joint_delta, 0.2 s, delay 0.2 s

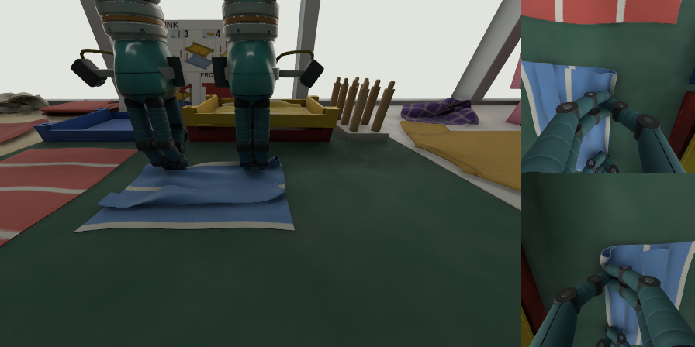R joints 106 37 -77 104 -95 86 89, 430 11 19, 0 0 -100, -100 -1 0, 0, tips 0 -6 146, 12 5 147, -12 6 147. L joints 106 63 -83 119 -92 78 80, 431 135 20, 0 0 -100, 100 0 0, 0, tips 0 4 146, 12 -6 148, -12 -1 146. Torso joints 396. Base. Head 0 32. Camera 187 0 143, 85 0 -53, 0 -100 0

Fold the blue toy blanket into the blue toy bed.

R508503507503510508501500t500509496i500493497m500493497 L507503505502510507499500t500490495i500510496m500504498 B500500500
